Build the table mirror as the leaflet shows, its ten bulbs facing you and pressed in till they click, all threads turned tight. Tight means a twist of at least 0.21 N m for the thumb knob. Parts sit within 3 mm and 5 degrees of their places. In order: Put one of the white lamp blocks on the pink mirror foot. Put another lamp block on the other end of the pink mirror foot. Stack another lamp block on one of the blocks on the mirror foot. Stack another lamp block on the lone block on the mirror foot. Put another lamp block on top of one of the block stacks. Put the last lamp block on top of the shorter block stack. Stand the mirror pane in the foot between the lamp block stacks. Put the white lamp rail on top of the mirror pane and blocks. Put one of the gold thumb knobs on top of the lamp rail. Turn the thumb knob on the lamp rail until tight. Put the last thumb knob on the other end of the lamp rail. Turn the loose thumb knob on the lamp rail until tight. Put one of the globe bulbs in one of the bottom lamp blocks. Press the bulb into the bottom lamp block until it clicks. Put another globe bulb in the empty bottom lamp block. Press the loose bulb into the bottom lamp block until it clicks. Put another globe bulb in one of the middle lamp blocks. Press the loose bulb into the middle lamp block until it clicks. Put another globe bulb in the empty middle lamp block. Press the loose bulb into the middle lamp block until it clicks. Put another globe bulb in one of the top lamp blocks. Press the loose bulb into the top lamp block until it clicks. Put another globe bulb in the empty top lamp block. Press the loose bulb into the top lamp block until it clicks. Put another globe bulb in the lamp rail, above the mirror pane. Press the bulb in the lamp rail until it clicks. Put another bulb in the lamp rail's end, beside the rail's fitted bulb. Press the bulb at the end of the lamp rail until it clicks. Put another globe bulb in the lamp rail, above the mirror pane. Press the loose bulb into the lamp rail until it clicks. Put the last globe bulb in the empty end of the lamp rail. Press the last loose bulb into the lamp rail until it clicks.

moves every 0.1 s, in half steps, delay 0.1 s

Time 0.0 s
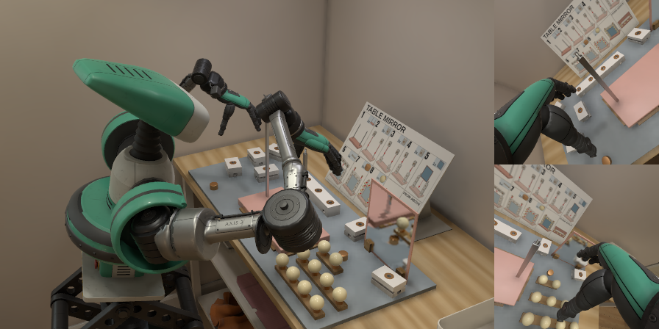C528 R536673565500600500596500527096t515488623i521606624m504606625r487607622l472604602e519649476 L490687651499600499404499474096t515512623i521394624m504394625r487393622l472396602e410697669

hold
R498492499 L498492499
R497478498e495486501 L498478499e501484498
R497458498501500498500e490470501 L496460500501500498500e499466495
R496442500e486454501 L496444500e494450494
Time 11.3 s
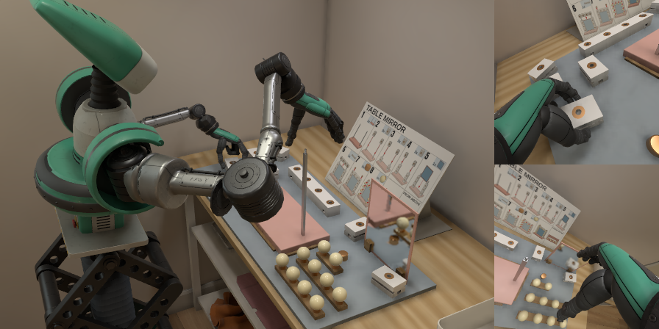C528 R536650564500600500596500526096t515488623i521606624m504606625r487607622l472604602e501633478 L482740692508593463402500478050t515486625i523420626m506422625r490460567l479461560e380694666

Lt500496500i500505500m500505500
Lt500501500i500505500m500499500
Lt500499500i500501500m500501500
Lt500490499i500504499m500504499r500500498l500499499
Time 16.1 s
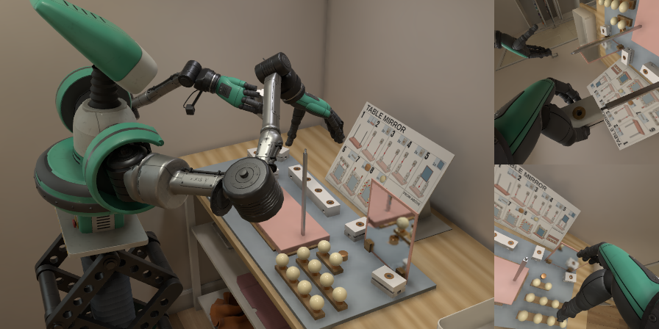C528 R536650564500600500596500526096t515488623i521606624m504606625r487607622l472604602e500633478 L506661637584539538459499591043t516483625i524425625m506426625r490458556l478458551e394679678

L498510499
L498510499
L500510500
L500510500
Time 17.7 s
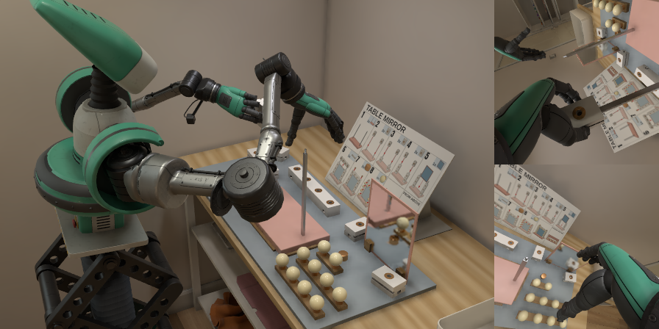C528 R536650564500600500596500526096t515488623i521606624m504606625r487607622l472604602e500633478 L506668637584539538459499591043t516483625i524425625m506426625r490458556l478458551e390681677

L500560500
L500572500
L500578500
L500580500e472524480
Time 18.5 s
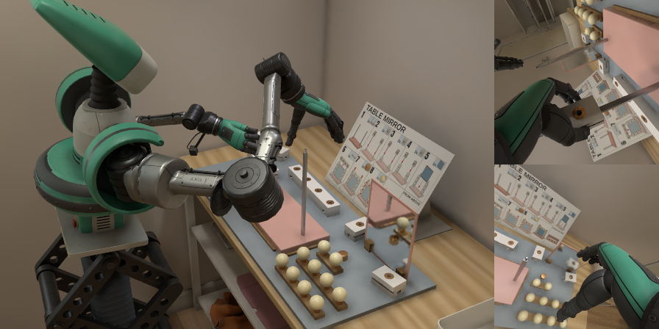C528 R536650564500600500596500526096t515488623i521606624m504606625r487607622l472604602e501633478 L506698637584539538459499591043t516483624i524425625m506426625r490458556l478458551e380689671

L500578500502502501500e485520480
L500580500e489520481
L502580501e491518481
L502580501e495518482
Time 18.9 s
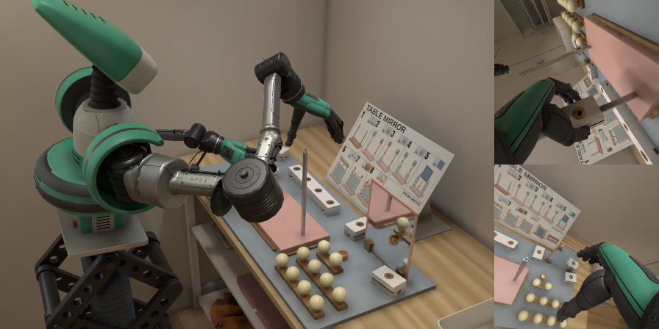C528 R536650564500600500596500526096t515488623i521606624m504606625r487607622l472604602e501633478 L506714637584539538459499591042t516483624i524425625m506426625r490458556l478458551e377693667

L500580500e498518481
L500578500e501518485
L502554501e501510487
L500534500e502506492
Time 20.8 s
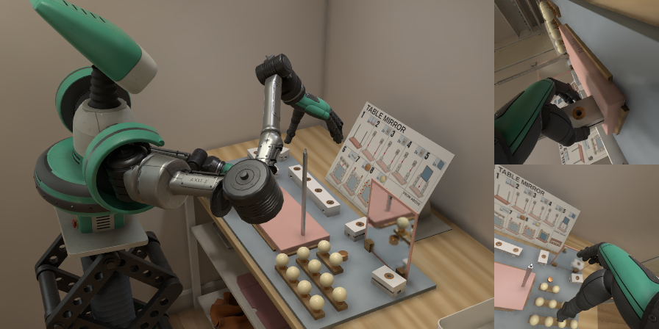C528 R536650568497599513598501519096t515488623i521606624m504606625r487607622l472604602e500634477 L506731637584539538459499591042t516483624i524425625m506426625r490458556l478458551e377697663

R498500528532520513500e498504495
R498498532535522514500e497500496
R498500532538524518500e497502496 L502502501
R499494535541526521500e496500494
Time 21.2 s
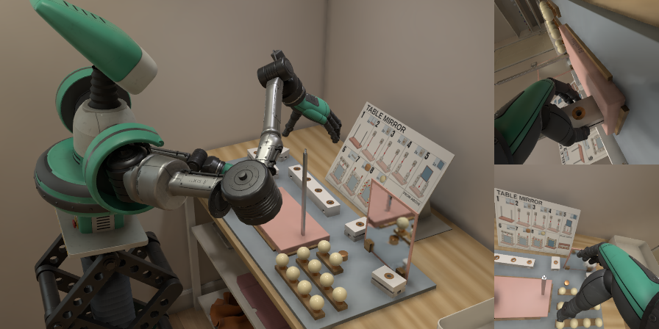C528 R535650575491593536600507506096t515488623i521606624m504606625r487607622l472604602e500634477 L506731637584539538459499591042t516483624i524425625m506426625r490458556l478458551e377697663

R499494535544530525500e498506495
R500490538546532528500e497506492
R500490538550534535500e496504494
R501486536553536538500e495506491
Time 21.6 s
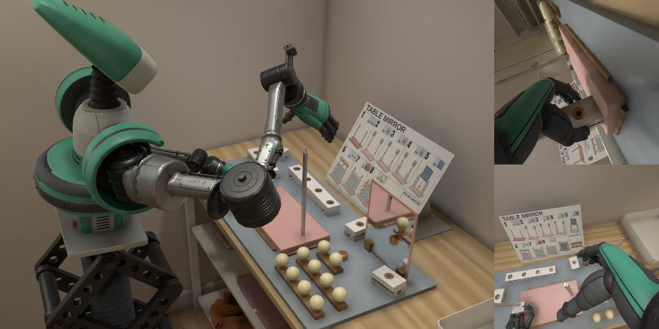C528 R534648583486575564596526490096t515488623i521606624m504606625r487607622l472604602e499635475 L506732637584539538459499591042t516483624i524426625m506426625r490458556l478458551e377697663

R502484534553538543500e495504491
R503482532554538545500e495506491
R504476529556540551500e495508491
R506478525557540558500e494510489
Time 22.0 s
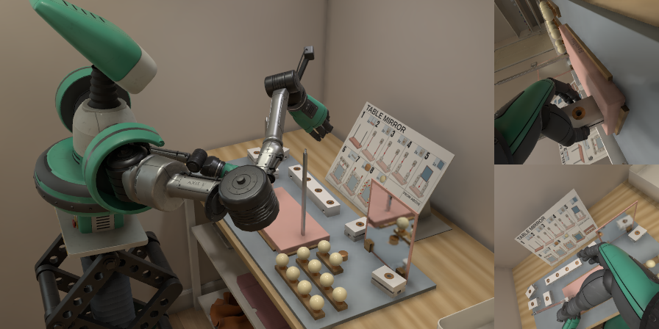C528 R535643591488542590580558483096t515488623i521606624m504606625r487607622l472604602e498636474 L506732637584539538459499591042t515483624i524426625m506426625r490458556l478458551e377697663

R509478522557542562500e495506491
R511476519560542566500e494504490
R513476515560540570500e494504490
R515476509559538576500e494504490
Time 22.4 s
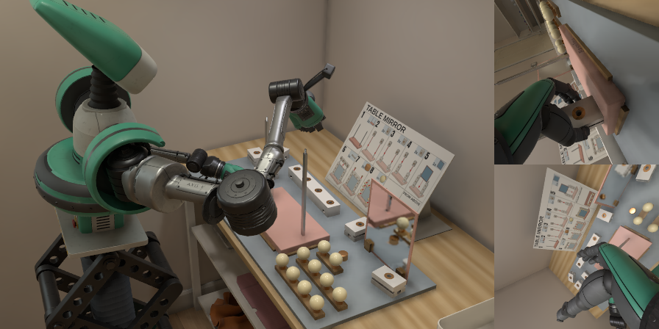C528 R537638595503507600548587492096t515488623i521606624m504606625r487607622l472604602e498637473 L506732637584539538459499591042t515483624i524426625m506426625r490458556l478458551e377697663

R514478507559536581500e494504490
R515480505559534585500e495510491
R515480505562530589500e495510491
R514478507566526595500e496506494
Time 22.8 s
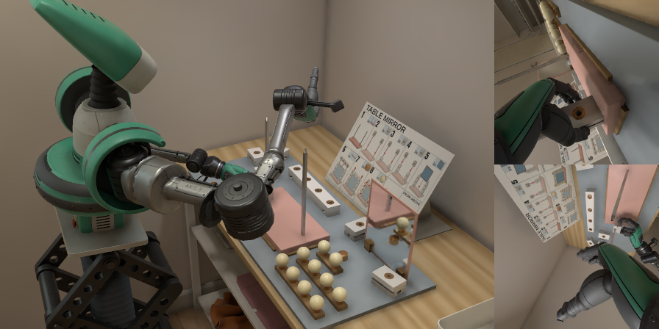C528 R541631597538474589491595531096t515488623i521606624m504606625r487607622l472604602e496639471 L506732637584539538459499591042t515483624i524426625m506426625r490458556l478458551e377697663

R511468514576518602500e500506500
R509458524586510604500
R511450534590504595500
R516442536588500577500
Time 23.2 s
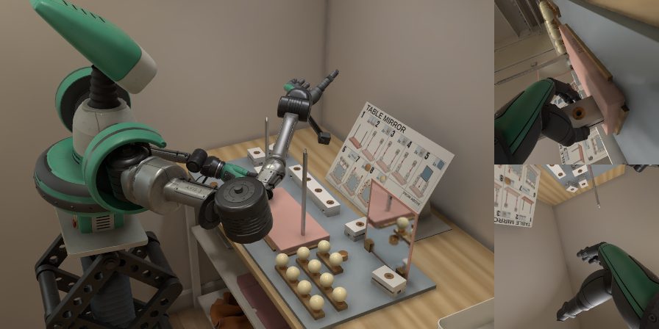C528 R544624599568470567445541573096t515488623i521606624m504606625r487607622l472604602e498640472 L506732637584539538459499591042t515483624i524426625m506426625r490458556l478458551e377697663

R526444534583504559500e530530545
R539456525578514550500e532532555 Lt501478495i498512497m501510497r500499499
R552474516571524547500e531532561
R564498506562532547500e527538564
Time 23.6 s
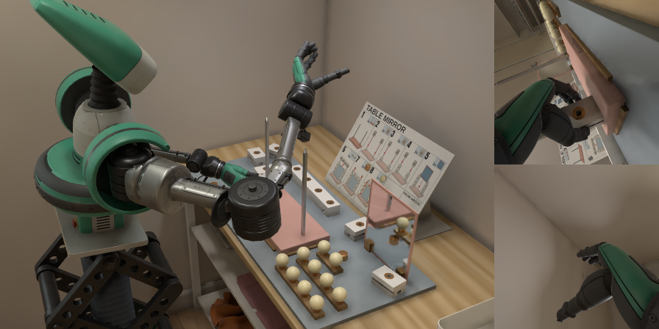C528 R551614604584470546446472580096t515488623i521606624m504606625r487607622l472604602e504646482 L506732637584539538459499591042t515483624i523426625m506426625r490457556l478458551e377697663

R570524497555538552500
R570548491551540561500
R568570488550538568500
R560584486554536574500e513532566
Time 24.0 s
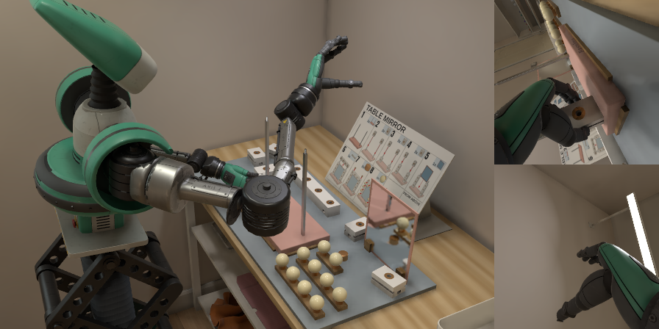C528 R566621602599495515486429569096t515488623i521606624m504606625r487607622l472604602e508653495 L506732637584539538459499591042t515483624i523426625m507426625r490457556l478458551e377697663

R549592485562536575500e511522567
R535590486571536575500e508516563 Li499511498
R521582488576536569500e504512562
R510570489575536557500e503508555
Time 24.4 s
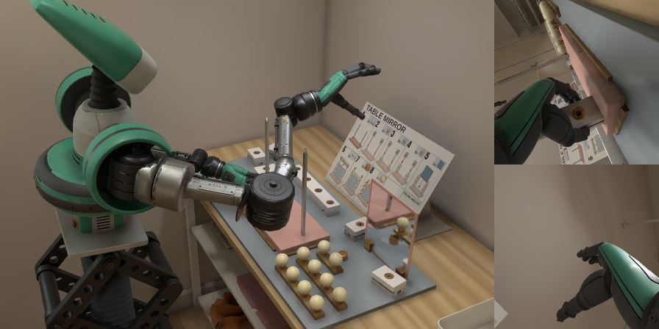C528 R575640598590543502540413529096t515488623i521606624m504606625r487607622l472604602e509657507 L506732637584539538459499591042t515483624i522426625m507426625r490457556l478458551e377697663

R502556492572536545500e502502547
R499544493565536535500e502500543
R496534494560534528500e500496538
R492528494553534523500e499496535
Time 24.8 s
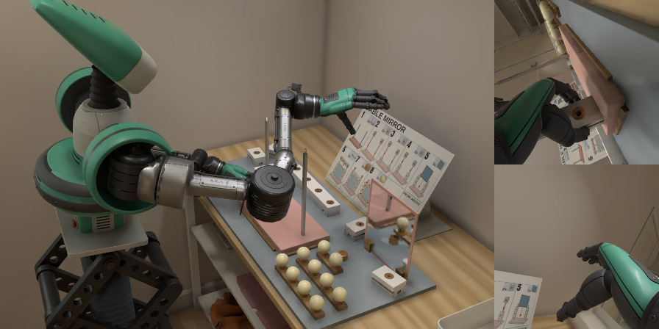C528 R575651596576564508565426482096t515488623i521606624m504606625r487607622l472604602e509657514 L506732637584539538459499591042t515483624i522426625m507426625r490457556l478458551e377697663

R489524495548534520500e498496532
R487522494542532515500e500496529
R488520492536530513500e500496524
R488518492531528510500e499496522
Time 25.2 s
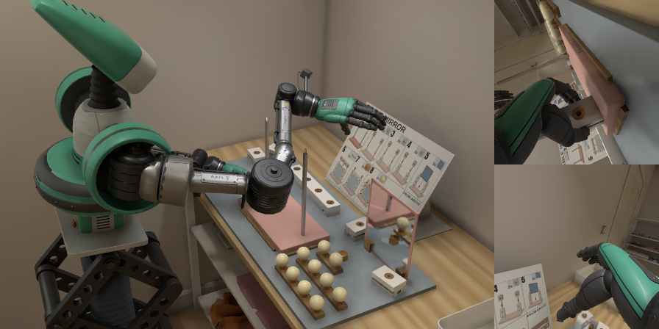C528 R573657595569571515565448444096t515488623i521606624m504606625r487607622l472604602e509657520 L506732637584539538459499591042t515483624i522426625m507426625r490457556l478458551e377697663

R488514492527526508500e498496519
R488510497523524507500e498496519
R489508495520520505500e499498517
R491508496515516505500e499498513
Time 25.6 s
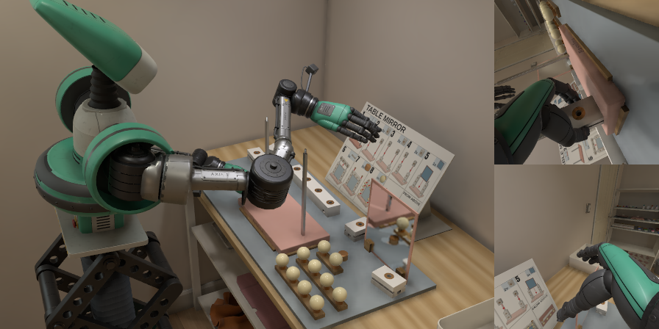C528 R570660594568572517554467423096t515488623i521606624m504606625r487607622l472604602e509656525 L506732637584539538459499591042t515483624i522426625m507426625r490457556l478458551e377697663

R493506497512512503500e498498508
R496504498507510503500e498498508
R498502499504506502500
hold
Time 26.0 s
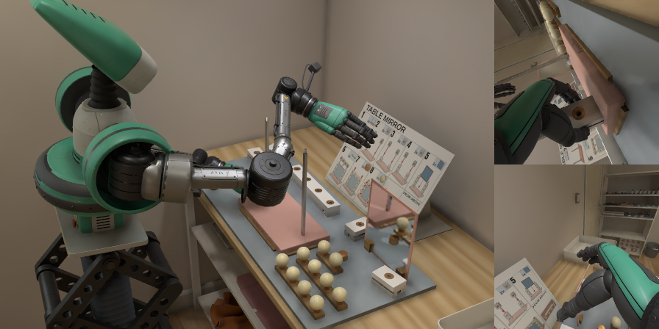C528 R569662593567572517548474416096t515488623i521606624m504606625r487607622l472604602e509656526 L506732637584539538459499591042t515483624i522426625m507426625r490457556l478458551e377697663

hold
Lt501487498i500506499m500506498
Lt500499500i500501500m500501500
Lt500501500i500499500m500499500
Lt500501500i500498500m500498500
Lt500501500i500498500m500498500
Lt500502500i500498500m500498500
Lt500507500i500493500m500492500r500501502l500501501
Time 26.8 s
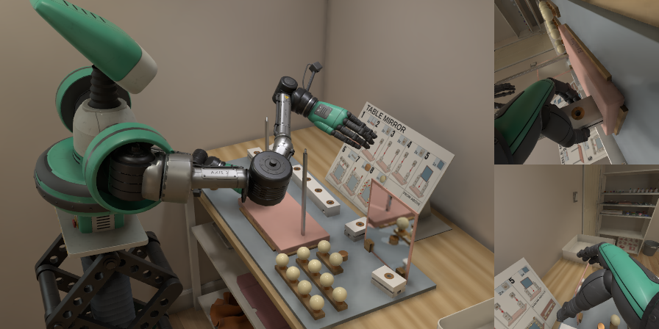C528 R569662593567572516548474416096t515488623i521606624m504606625r487607622l472604602e509656526 L506732637584539538459499591048t515486624i523423625m507423625r490457556l478458551e377697663

Lt500507500i501491500m500491500r500502506l501502505
Lr500501504l500501504
Lr500503504l500500504
Lr500501505l500501504
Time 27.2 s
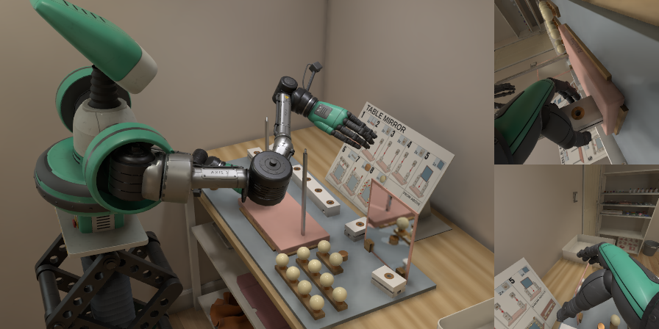C528 R569662593567572516548474416096t515488623i521606624m504606625r487607622l472604602e509656526 L506732637584539538459499591063t515493624i523414625m507415625r490459560l478460555e377697663

Ll501501504
R498496495498494504500 L493496497m499499500r500499503
R495490482492480512500 L478492490r500500502
R495484469485464522500 L456480486497498501500r500500501l500500501
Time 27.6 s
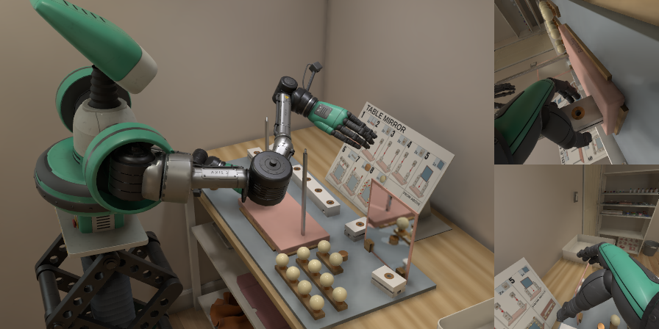C528 R569661593566573518551474418096t515488623i521606624m504606625r487607622l472604602e509656523 L505731637584539538459499591064t515493624i524414625m506414625r490460565l479461559e375697663

R492478456481450531500 L430462489496496500500
R491474449478442534500e503478404 L420448506488488501500
R490472447476438533500 L428440537474476503500
R489474448474434527500 L454446565460464505500
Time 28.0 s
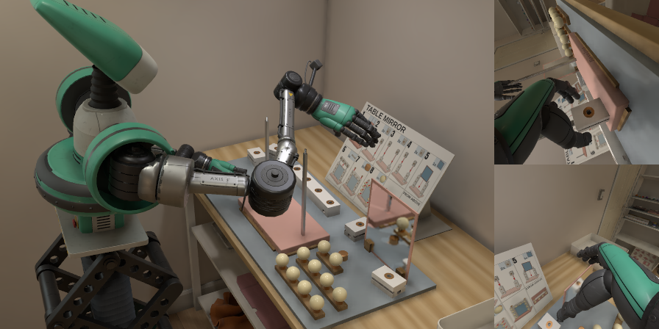C528 R567658586546586525576477440096t515488623i521606624m504606625r487607622l472604602e510653510 L494725636583541539456502590065t515493624i524414625m506413625r490460566l478461560e364694661

R489474448474432523500 L487464584450456507500
R489476448475430515500 L517482592446452508500
R487474448477430507500 L535494596444450507500
R485476447478428496500 L542498595444448507500
